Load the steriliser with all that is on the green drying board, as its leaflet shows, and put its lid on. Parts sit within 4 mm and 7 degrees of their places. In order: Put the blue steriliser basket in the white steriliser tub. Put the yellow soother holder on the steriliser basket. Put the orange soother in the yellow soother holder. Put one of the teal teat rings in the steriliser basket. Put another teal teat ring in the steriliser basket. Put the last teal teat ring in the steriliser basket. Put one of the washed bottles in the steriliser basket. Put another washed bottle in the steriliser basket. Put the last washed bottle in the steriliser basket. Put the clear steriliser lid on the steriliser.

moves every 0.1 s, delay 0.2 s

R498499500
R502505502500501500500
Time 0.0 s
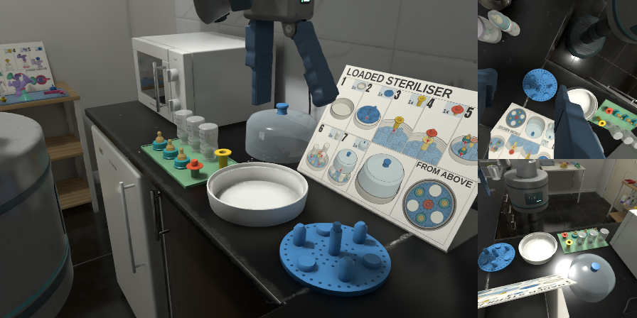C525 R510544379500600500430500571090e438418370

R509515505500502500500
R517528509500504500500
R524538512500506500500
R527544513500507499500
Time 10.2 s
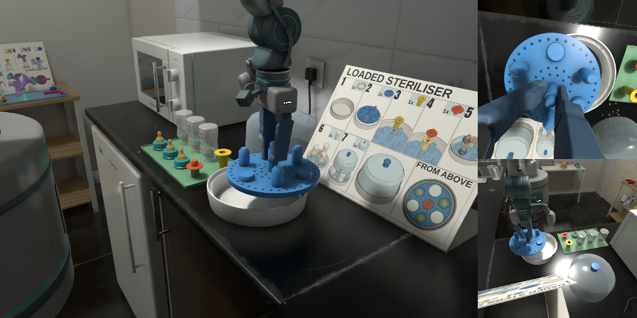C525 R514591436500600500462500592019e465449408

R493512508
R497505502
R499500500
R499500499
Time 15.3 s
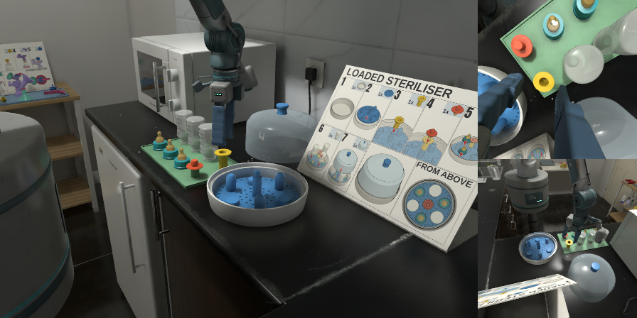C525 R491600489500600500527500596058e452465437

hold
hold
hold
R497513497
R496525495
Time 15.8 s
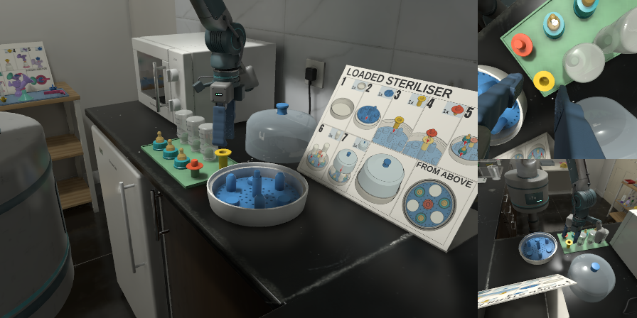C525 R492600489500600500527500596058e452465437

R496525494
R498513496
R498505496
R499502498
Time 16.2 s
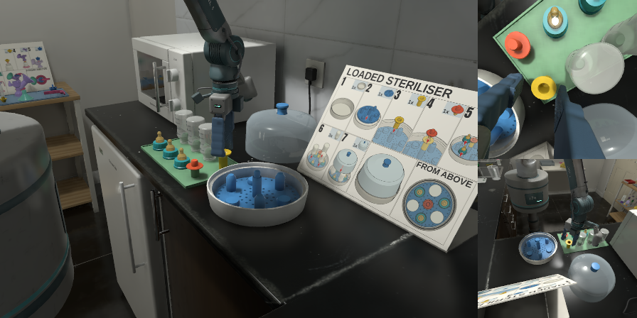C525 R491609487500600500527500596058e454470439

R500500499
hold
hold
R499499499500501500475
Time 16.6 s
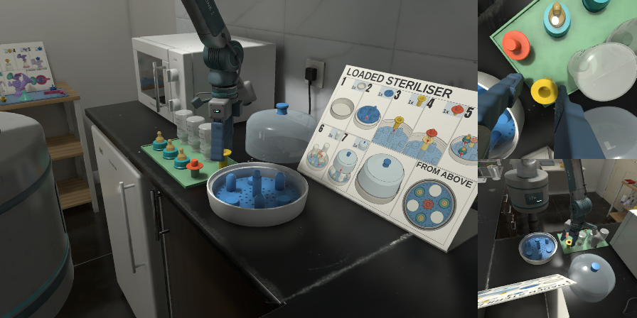C525 R491610487500600500527500596058e454471439

hold
hold
hold
hold
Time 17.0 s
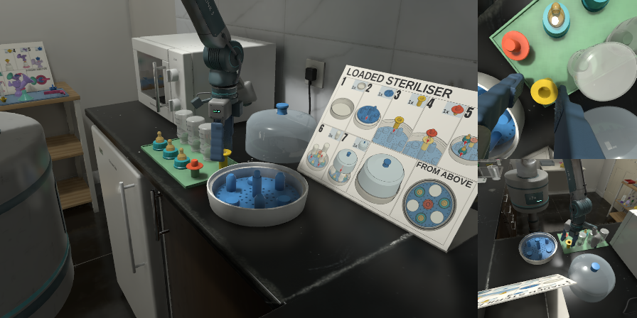C525 R490610487500600500528500596041e454471439

hold
R500499499500500500492
hold
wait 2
R499485498
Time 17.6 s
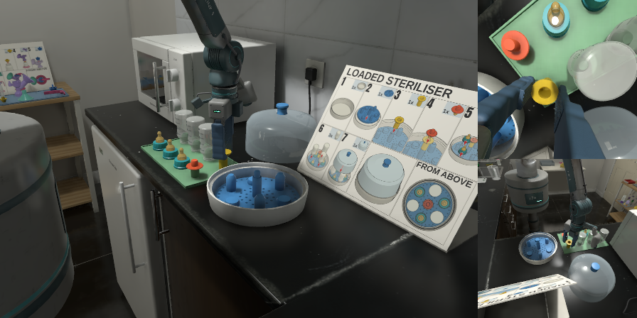C525 R491610487500600500528500596040e454471439

R500471496
R506462487
R512463474
R519468462
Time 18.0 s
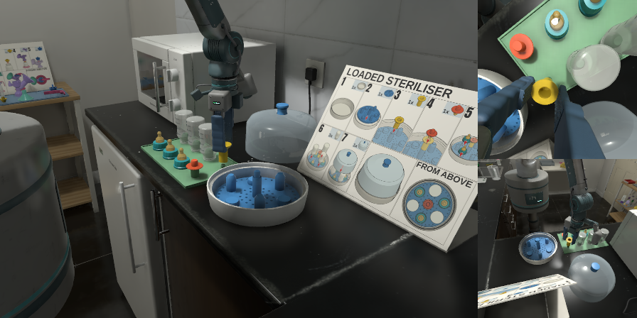C525 R491601485500600500528500596040e452464436

R523473454500500500500
R525478449
R525480448
R525484449
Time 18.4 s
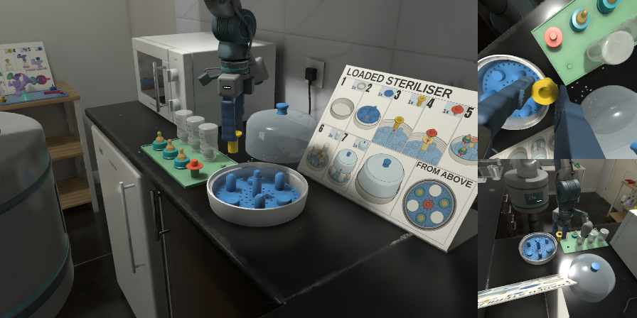C525 R500590468500600501528499596040e456452423

R524489451
R518500461
R512508474
R505509488
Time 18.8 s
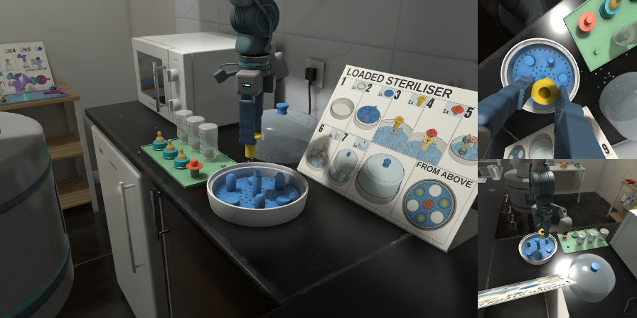C525 R510586448500600501528499596040e461447412

R501505497
hold
R498500500
hold
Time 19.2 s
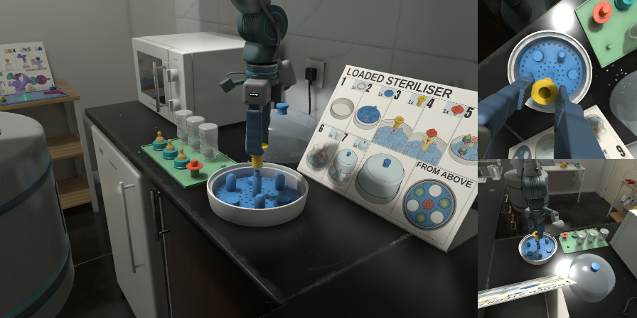C525 R512589445500600500528500596040e463449411

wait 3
R498498500
hold
R498499500
hold
R499499500
R499500500
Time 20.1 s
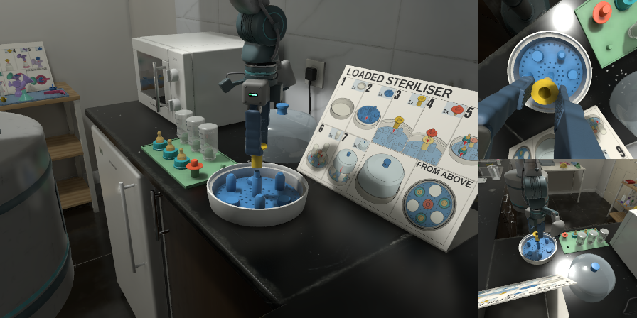C525 R511589445500600500528500596040e463449411

R499508500
R500515501
R500515501
R500509500
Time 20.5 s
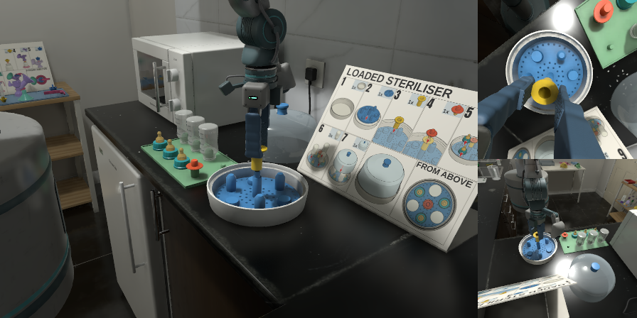C525 R512593445500600500528500596040e464451412

R499504499
hold
hold
R498499500500500500511
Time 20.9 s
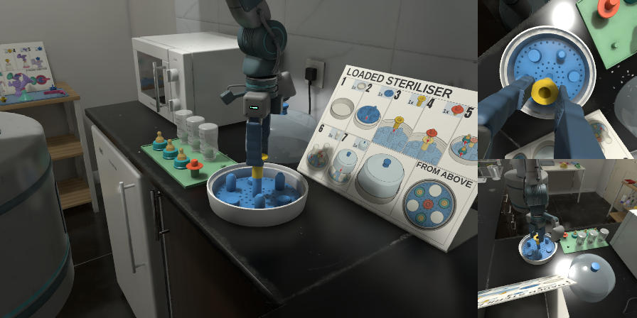C525 R512595446500600500528500596040e465453413

hold
hold
hold
R499492500
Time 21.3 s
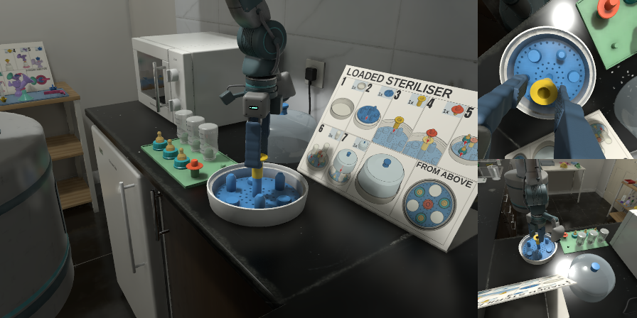C525 R512595446500600500528500596051e465453413

R500479501500501500500
R495472507500503500500
R485475514500506500500
R472487523500510500500
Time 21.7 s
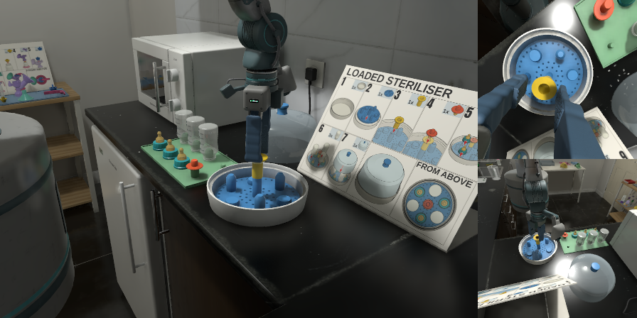C525 R511589447500600500530500596051e463449412

R461501529500512500500
R453511531500513500481
R451514531500514500500
R450514529500514500500
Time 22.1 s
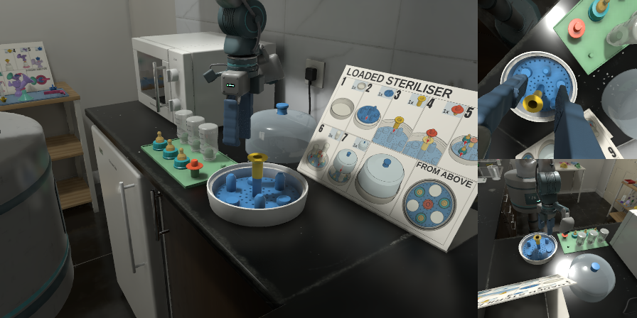C525 R497588458500600500545500589051e455447419

R450514529500514500500
R457516525501512501500
R469519518501509501500
R483518509501506501500
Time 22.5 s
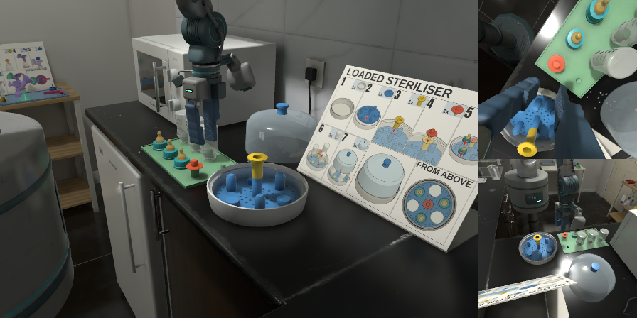C525 R477595470501600500562500579032e446449430

R494510503
R499503500
hold
hold
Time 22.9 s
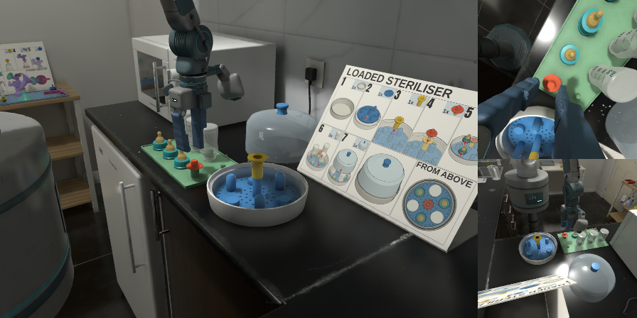C525 R473600473500600500566500575032e445453434

hold
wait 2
R500499498
hold
hold
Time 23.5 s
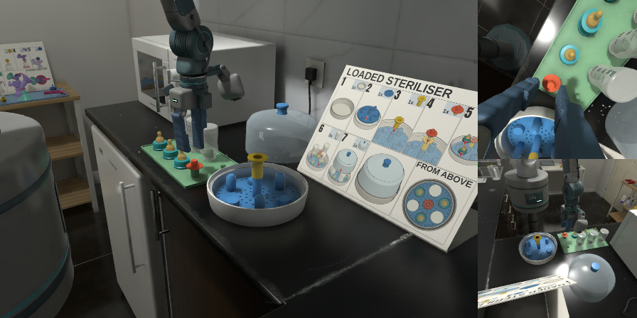C525 R473600473500600500566500575032e445453434

hold
R500513498
R500525496
R499525495
R498514497500500499500
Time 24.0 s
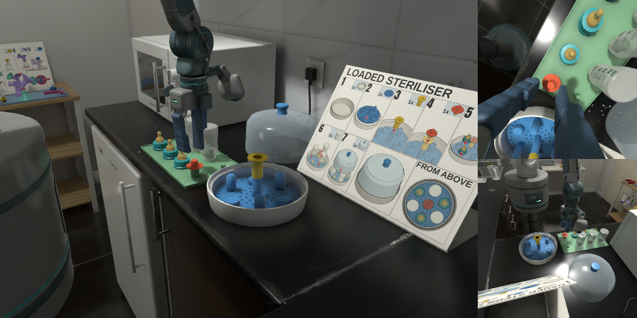C525 R473604473500600500566500575032e447457435

R497505497
R498502498
hold
hold
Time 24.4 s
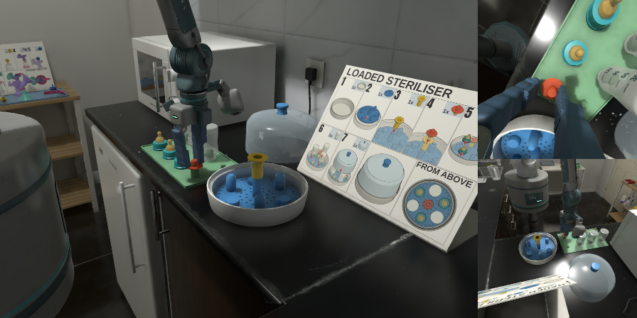C525 R473610472500600500566500575032e448460437

hold
R500499499500500500476
hold
hold
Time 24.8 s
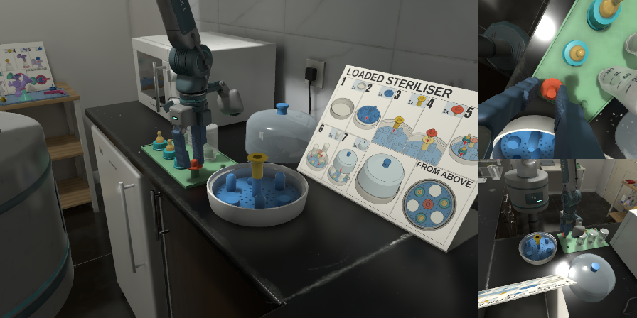C525 R473610472500600500566500575032e448460437

hold
hold
hold
R499487498
R500474498
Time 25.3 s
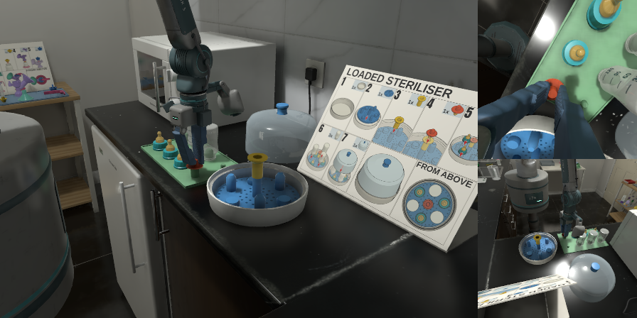C525 R473610472500600500566500575015e448460437

R504461496
R510457491
R522464482
R533475473
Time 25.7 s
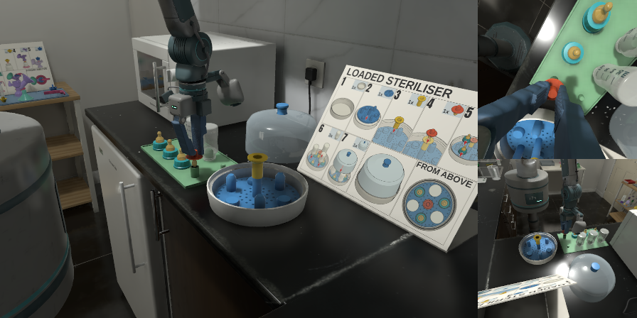C525 R474599471501600500566499576015e445450431

R540482468
R541483467
R540482468
R539481469
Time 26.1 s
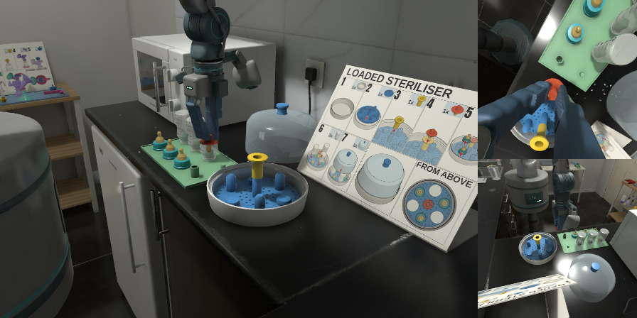C525 R488589460500600500566500576015e451444420

R538480469
R536481471
R529489477
R518499484
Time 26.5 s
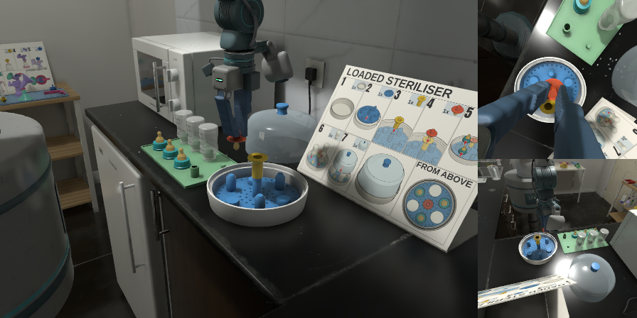C525 R504581447500600501566500576015e457442409

R508504493
R502503498
R499501500
hold
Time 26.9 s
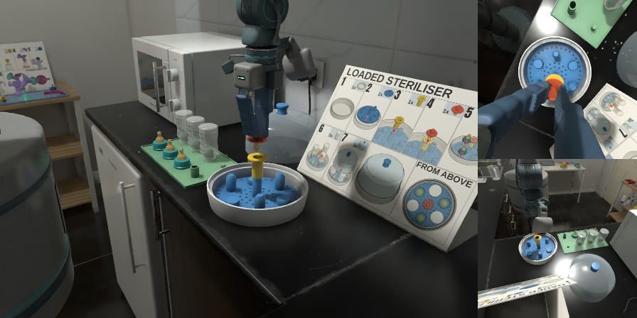C525 R512581442500600500566500576015e460443407

hold
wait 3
R497499500
hold
hold
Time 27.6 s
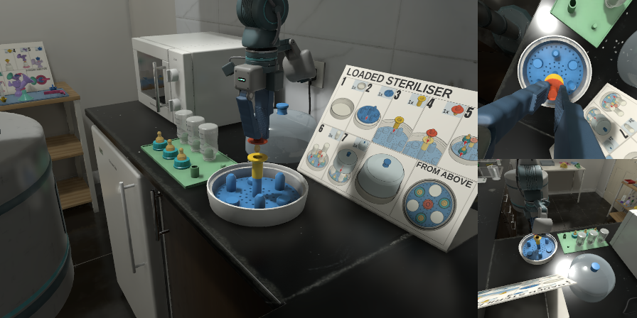C525 R512581442500600500566500575015e460443408

R499498500
hold
R499500500
R500506500
R501513500
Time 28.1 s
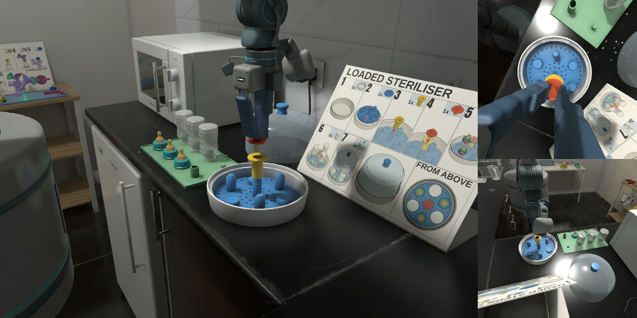C525 R511581442500600500566500575015e460443408

R501517499
R500516499
R499512499
R498507500
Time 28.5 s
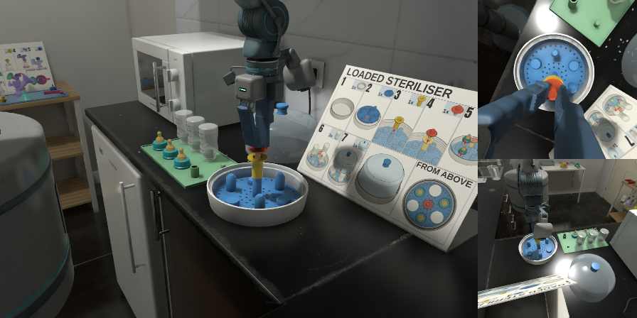C525 R512588442500600500566500575015e463448409

R499503500
hold
hold
hold
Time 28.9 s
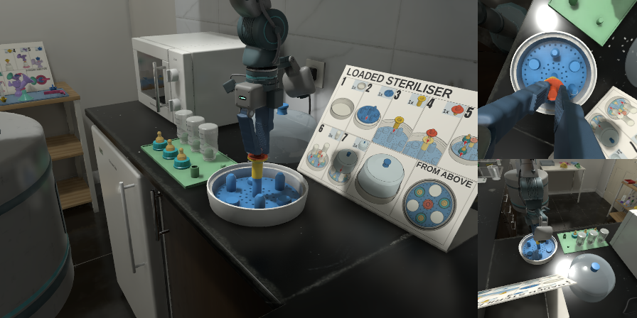C525 R512590442500600500566500575015e464449410

R498499499500500500511
hold
hold
hold
R499499500
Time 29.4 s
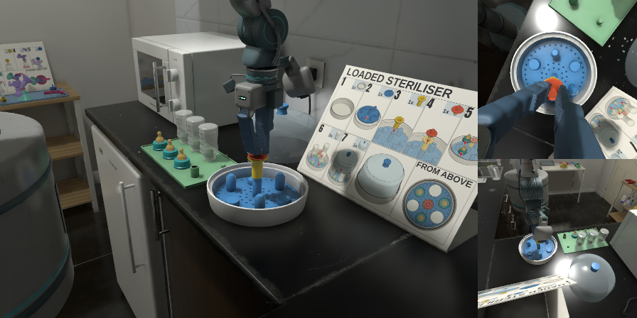C525 R512590442500600500566500575024e464449410

hold
R499492501500501500500
R500479502500502500500
R497467509500506500500
R491459520500513500500
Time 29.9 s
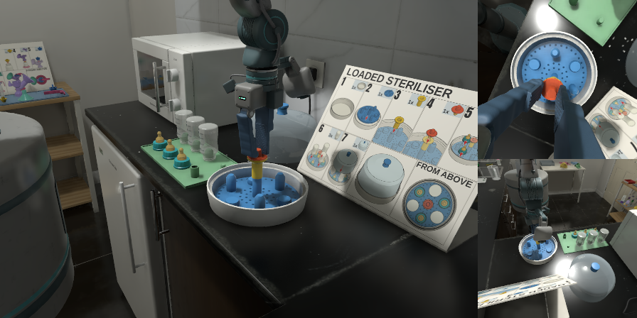C525 R512589442500600500566500575026e463447409

R480465530500518500500
R469480535500519500500
R461498536500519500531
R459508534500520500500
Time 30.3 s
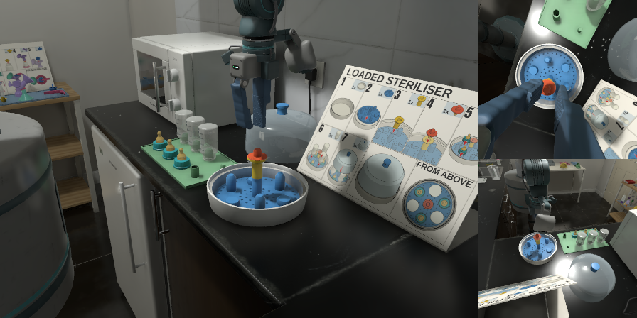C525 R509575449500600500577500563026e456441410

R460515531500520500500
R461519529500520500500
R462522528501520500500
R463525528501520501500
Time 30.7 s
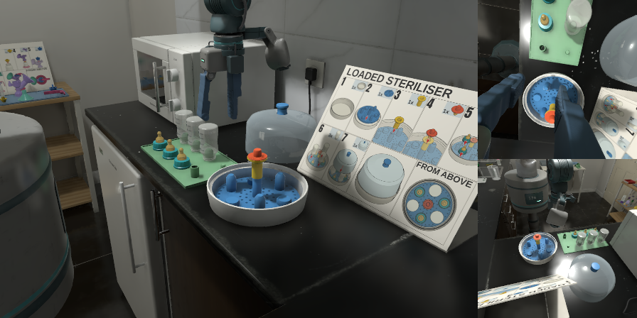C525 R491579465501600499594500535057e447442421

R464527529501519501500
R464529530500519500500
R469530526500517500500
R477528519501514500500
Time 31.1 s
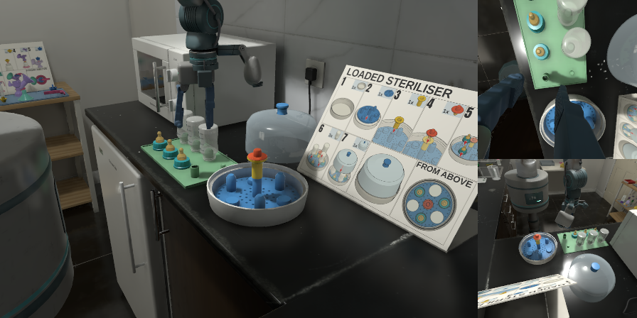C525 R476590478500600500600500507057e442450433

R487522511501509500500
R495511504
R499503500
R500500498
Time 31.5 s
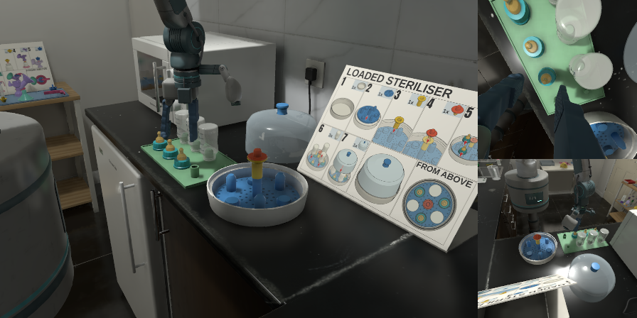C525 R467601486500600499599499490057e440457440

hold
hold
hold
hold
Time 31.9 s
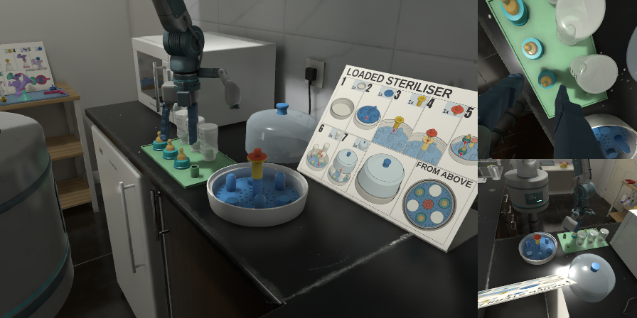C525 R467602486500600500599500490057e440457440

hold
R501498497
hold
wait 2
R500510499
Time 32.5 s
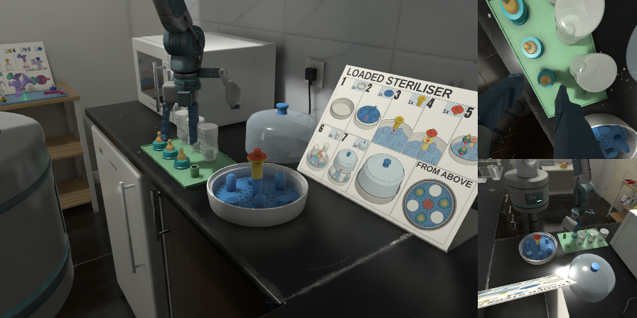C525 R468601485500600500599500490057e441457440

R499521499
R499530499
R498529499501500500500
R497523499
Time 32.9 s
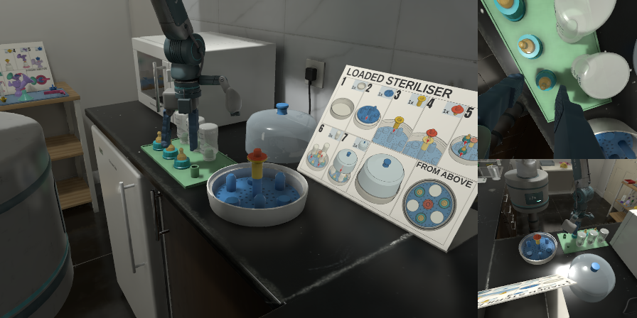C525 R468609485500600499599500490057e442463443

R496513499
R498506499
hold
R500500499
